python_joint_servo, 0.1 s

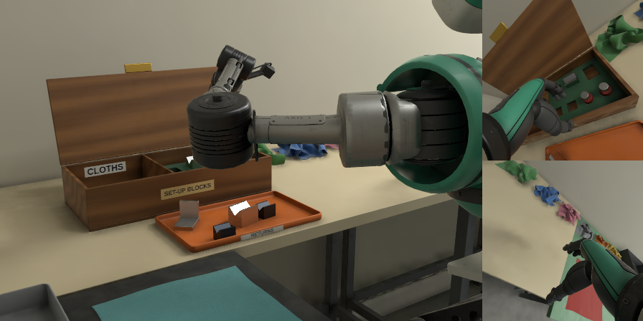R joints 34 120 -24 132 89 -43 39, 435 -347 135, 0 0 -100, 100 0 0, 96, tips 15 -12 123, 21 106 124, 4 106 125, -13 107 122, -28 104 102. L joints 94 58 -73 97 61 -76 48, 619 272 136, 1 -1 -100, -99 -14 -1, 51, tips 15 -14 124, 23 -80 126, 6 -80 125, -10 -40 64, -22 -40 57. Torso joints 199. Base. Camera -450 814 434, 84 -48 -27, -50 -87 -1
right.servo_j([0.587, 2.090, -0.411, 2.299, 1.560, -0.746, 0.685])
right.gripper.move(0.096)
right.move_thumb(0.015, -0.012, 0.123)
right.move_index(0.021, 0.106, 0.124)
right.move_middle(0.004, 0.106, 0.125)
right.move_ring(-0.013, 0.107, 0.122)
right.move_little(-0.028, 0.104, 0.102)
left.servo_j([1.644, 1.004, -1.277, 1.696, 1.062, -1.320, 0.836])
left.gripper.move(0.051)
left.move_thumb(0.015, -0.014, 0.124)
left.move_index(0.023, -0.080, 0.126)
left.move_middle(0.006, -0.080, 0.125)
left.move_ring(-0.010, -0.040, 0.064)
left.move_little(-0.022, -0.040, 0.057)
torso.move(0.199)
base.move(0.000, 0.000, 0.000)

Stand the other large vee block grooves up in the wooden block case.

right.servo_j([0.586, 2.091, -0.411, 2.300, 1.557, -0.745, 0.687])
left.servo_j([1.651, 1.133, -1.298, 1.891, 1.065, -1.364, 0.947])
left.move_thumb(0.015, -0.013, 0.124)
left.move_index(0.023, -0.079, 0.125)
left.move_ring(-0.010, -0.041, 0.066)
left.move_little(-0.021, -0.040, 0.058)
